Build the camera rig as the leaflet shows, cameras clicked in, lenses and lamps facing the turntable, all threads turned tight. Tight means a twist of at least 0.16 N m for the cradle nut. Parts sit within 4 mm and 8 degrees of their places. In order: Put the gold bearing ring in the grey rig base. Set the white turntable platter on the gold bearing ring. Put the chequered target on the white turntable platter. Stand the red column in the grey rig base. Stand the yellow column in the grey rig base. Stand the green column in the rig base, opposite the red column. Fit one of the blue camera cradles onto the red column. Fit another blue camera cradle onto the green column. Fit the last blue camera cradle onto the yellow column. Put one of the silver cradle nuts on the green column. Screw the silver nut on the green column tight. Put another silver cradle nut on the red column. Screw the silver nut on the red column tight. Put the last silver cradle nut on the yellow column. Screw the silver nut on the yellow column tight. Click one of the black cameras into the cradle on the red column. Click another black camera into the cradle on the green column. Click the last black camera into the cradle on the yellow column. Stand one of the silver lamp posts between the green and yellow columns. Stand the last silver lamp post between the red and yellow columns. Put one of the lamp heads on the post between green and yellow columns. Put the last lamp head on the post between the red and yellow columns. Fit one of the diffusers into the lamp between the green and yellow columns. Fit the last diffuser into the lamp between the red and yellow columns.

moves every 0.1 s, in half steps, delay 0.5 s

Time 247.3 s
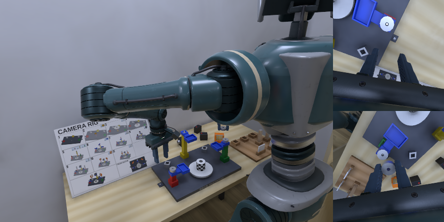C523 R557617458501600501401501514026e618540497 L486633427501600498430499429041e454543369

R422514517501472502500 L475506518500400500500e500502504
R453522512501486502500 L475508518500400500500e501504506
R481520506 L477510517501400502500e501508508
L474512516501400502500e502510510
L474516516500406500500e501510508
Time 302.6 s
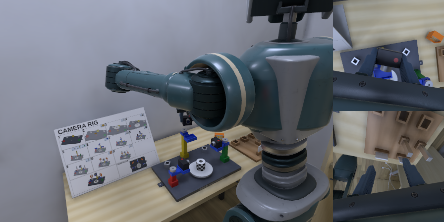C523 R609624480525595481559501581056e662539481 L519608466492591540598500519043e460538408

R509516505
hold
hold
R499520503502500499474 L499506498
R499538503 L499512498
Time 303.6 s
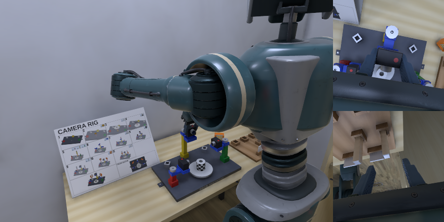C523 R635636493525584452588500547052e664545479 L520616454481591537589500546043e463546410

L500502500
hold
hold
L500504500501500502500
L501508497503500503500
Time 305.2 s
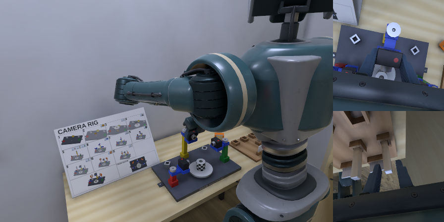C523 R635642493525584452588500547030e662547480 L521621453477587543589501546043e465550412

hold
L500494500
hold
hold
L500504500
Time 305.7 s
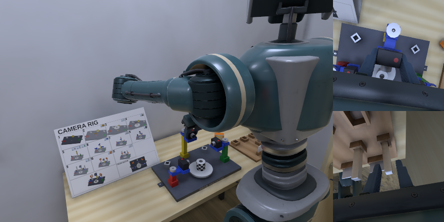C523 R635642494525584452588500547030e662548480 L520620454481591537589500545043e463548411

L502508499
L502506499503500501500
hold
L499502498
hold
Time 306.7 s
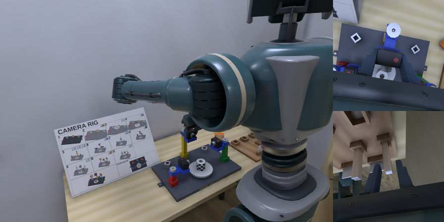C523 R635642493525584452588500547030e662547480 L520620454480591538589500545043e463548411

hold
L500498500
R500492500 L500490500
R500482500 L500480500
R500470500 L500466500e498476501
R497464499 L497456497e497466499
R479458503500502500500 L481456487498500501500
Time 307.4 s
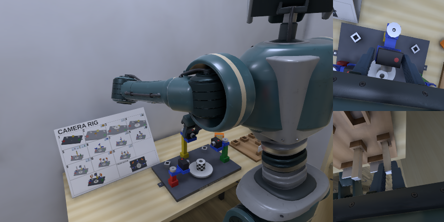C523 R635642493525584452588500547013e662547480 L520620454481591537589500545056e463548410

R454458505500508500500 L460466474496500500500
R418464512500514500500 L431482454491500495500
R391476516498522501500e436500537 L410498439488500492500
R374486516500528500500e423502538 L399512429483500492500
R369492514500530500500e422506532 L397520425481500491500
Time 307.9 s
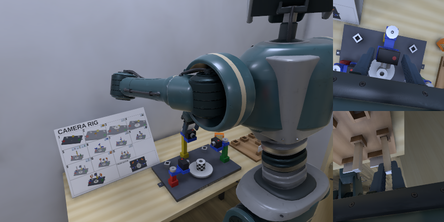C523 R635637493525584452588500547013e664545479 L520614454481591537589500545056e462544410

R368496504500532500500e423512528 L397520425481500491500
R369498495500534500500e430514520 L395522426481500491500
R372496482501536502500e441510515 L395522426479500492500
R373496469501536502500 L394522424478500490500e502502385
R376496457500536500500 L395524426481500491500e508502400
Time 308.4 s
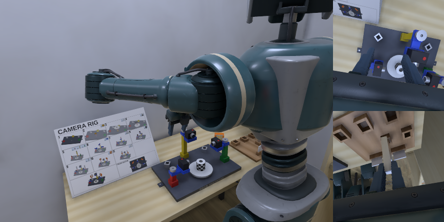C523 R613629497518584448594500533013e653544485 L502610441485594529589500545056e449539387

R380496446500534500500 L399528429483500492500e514502417
R385500437501532502500 L411534437484500494500
R393502436501530502500 L427536449487500495500
R406512441500524500500 L452534466
R421520450500518500500 L475528483
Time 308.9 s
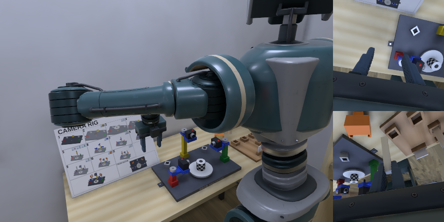C523 R579628494501584445600500503013e635546491 L475616422494599512589500545056e444539352

R449524468501510502500 L491516495
R474524485
R492514497500502500500
R499506498
L500500500
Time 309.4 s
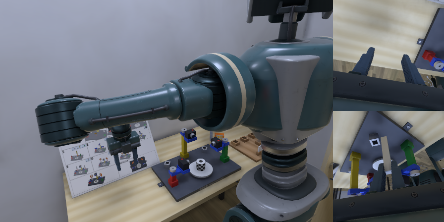C523 R547629477486584447597500474013e619549491 L453625406500600500589500546056e447540338

hold
hold
hold
R499506503498500501500
R498512505
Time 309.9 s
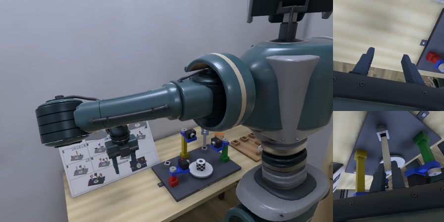C523 R542633474484584448596500471013e616551491 L453626406500600500589500546056e447540338

R499518503
R500518500
hold
R500504500
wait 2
R500510500
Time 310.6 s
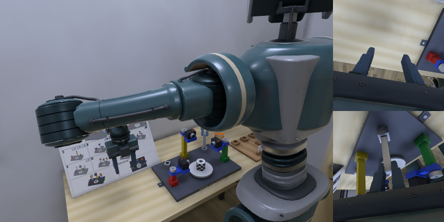C523 R542635475484583447596500471013e615553490 L453626406500600500589500546056e447540338

R500520500
R500524500
R500520500
R500512500
hold
hold
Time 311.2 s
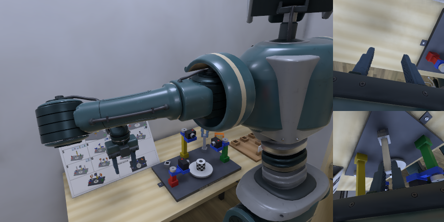C523 R542638474484583447596500471013e614555490 L453626406500600500589500546056e447540338

R500504500500500500517
hold
hold
hold
R500498500
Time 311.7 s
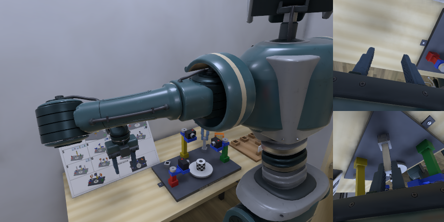C523 R542641474484583447596500471013e614557489 L453626406500600500589500546056e447540338

R500490500
R500480500
R501468502
R505460502
R526456504502496499500
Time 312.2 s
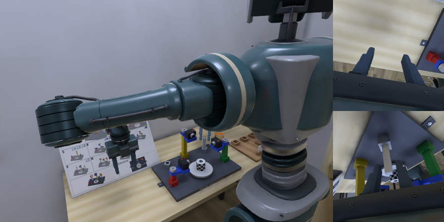C523 R542642474484583447596500471030e613557489 L453626406500600500589500546056e447540338

R553458507503488501500
R591468512504478500500
R623480516508468499500
R638490520510460498500
R642496520510454498500
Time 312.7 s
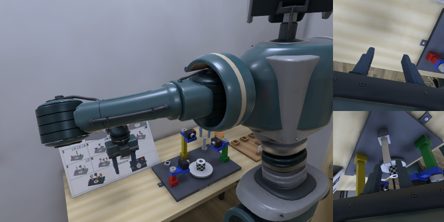C523 R542636475484583447596500471030e615553490 L453626406500600500589500546056e447540338

R640498521511452500500
R643500522512452501500
R644502524512454501500e588480467
R639506522510456502500e586482462
R624514519507464501500
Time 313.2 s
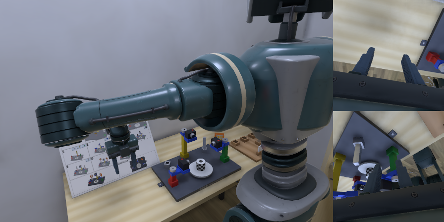C523 R567628478495587450600501492030e634545491 L453626406500600500589500546056e447540338

R608522516505472502500
R571524512504482500500e543516470
R537526505502492499500
R512516503
hold
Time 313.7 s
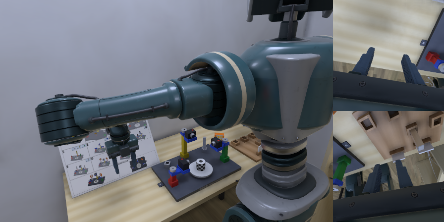C523 R604629484512591461594501534030e658540483 L453626406500600500589500546056e447540338

R500500500
hold
R500504500
R499518498
R499534498502498499500
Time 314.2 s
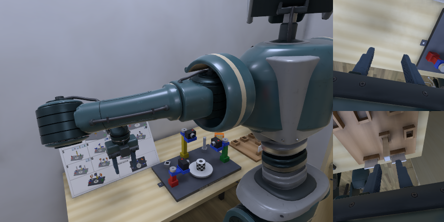C523 R621634486517592466588501547030e668542477 L453626406500600500589500546056e447540338

R499538498
R500534500500500500500
R500522500
R500512500
hold
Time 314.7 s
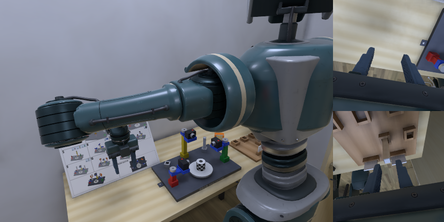C523 R621637486517593466588501547030e667543477 L453626406500600500589500546056e447540338

hold
hold
R500500500500500500470
hold
hold
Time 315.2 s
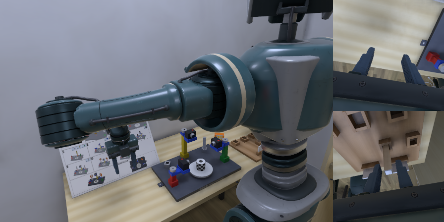C523 R621643486517593467588500547030e665546479 L453626406500600500589500546056e447540338

hold
hold
hold
R500494500
R500486500
R500476500
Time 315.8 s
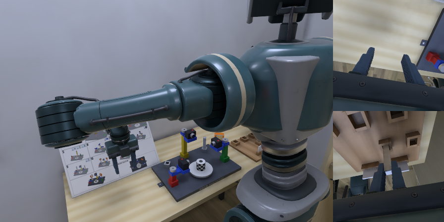C523 R621643486517593467588500547013e665546479 L453626406500600500589500546056e447540338

R500468500
R498450501
R496428502
R489402500
R479382498500504500500e518464486 Le499500498
R460376498499508498500
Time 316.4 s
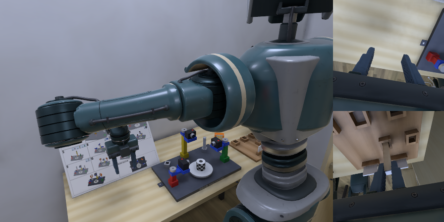C523 R621640486517593467588500547013e666545478 L453626406500600500589500546056e447540338

R436380498499512498500
R408400495497514499500
R385424496498518501500
R369452495498520501500
R362476494500520500500e389476551
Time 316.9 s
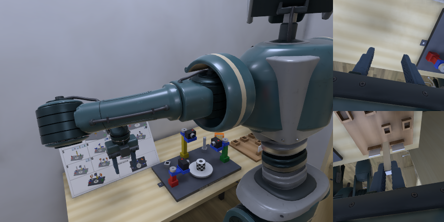C523 R618616486516593467589501545013e671538474 L453626406500600500589500546056e447540338

R359492488500520500500
R358498486501522502500
R359502477501522502500
R361502472501522502500
R361502463501524502500
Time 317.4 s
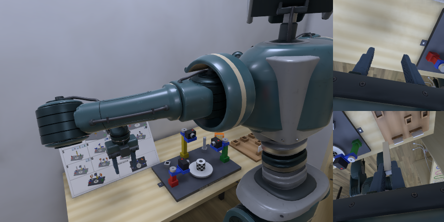C523 R590595485512592463595501532013e657531483 L453626406500600500589500546056e447540338

R362502454501524502500e385496496
R367502447501524502500
R370502439501522502500
R374506433500522500500
R375514431501522502500
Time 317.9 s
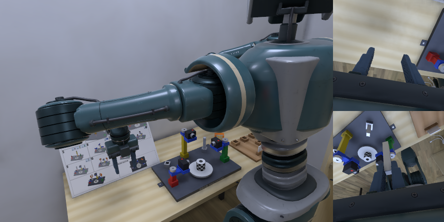C523 R553594479505592462599500513013e627529491 L453626406500600500589500546056e447541338

R382532432501522502500
R391556437501520502500
R407584447501520502500
R428610460501518502500
R451620474501516502500
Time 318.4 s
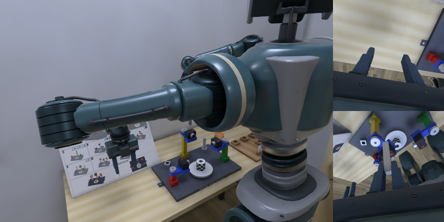C523 R519595463498592461600499493013e597529487 L453626406500600500589500546056e447540338

R472620486501514502500
R485600496
R496570500503504501500
R499540503
hold
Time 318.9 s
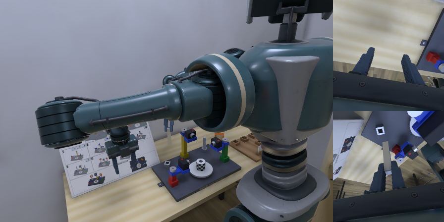C523 R495614449491592462597499476013e573541475 L453626406500600500589500546056e447540338

R501504502
hold
hold
hold
R501506502
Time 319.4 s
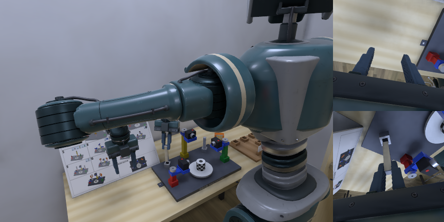C523 R492634447489592464596500470013e568555468 L453626406500600500589500546056e447540338

R501512502497500499500
R500518500
R499518498
R500514500
hold
R500500500
hold
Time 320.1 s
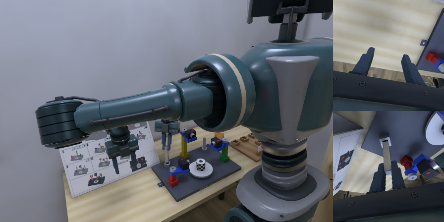C523 R492635448489592463596499470013e568557467 L453626406500600500589500546056e447540338

R500500500
R500510500
R502520499
R502524499
R500520500
R500512500
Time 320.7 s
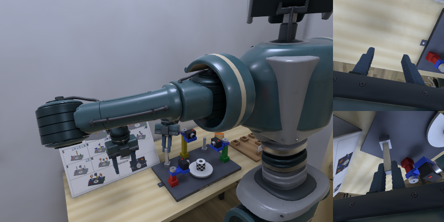C523 R492637448489592463596499470013e567558466 L453626406500600500589500546056e447540338

hold
hold
R502504499500500500540
R502504499500500500540
R500504500500500500540
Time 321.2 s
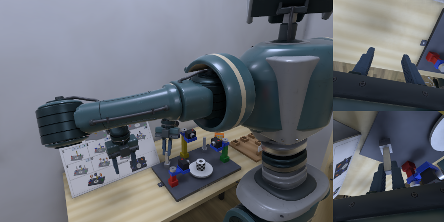C523 R492642448489592463596500470013e567561464 L453626406500600500589500546056e447540338

R500500500500500500540
R500498500500500500537
hold
hold
R500500500
hold
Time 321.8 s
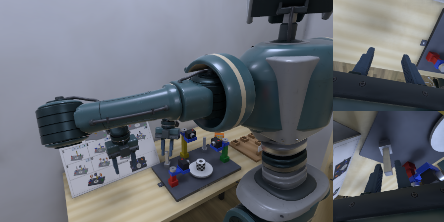C523 R492643448489592463596500470035e567561464 L453626406500600500589500546056e447540338

hold
R500498500
R500492500
R500482500
R500470500
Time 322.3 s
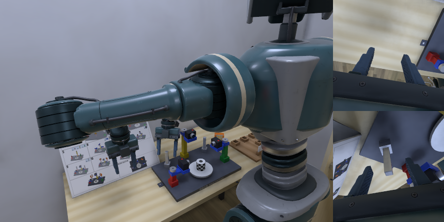C523 R492642448489592463596500470068e567561464 L453626406500600500589500546056e447540338

R501456502
R502436505
R506418515
R520406539500510500500
R536408567500522500500
R551432596500534500500
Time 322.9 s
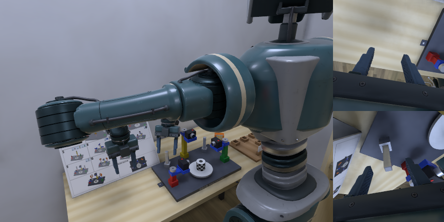C523 R492639447489592463596500470068e567559466 L453626406500600500589500546056e447540338

R560466611497542499500
R564494620499548498500
R565512622500550500500
R566524619500552500500
R571530620500556500500
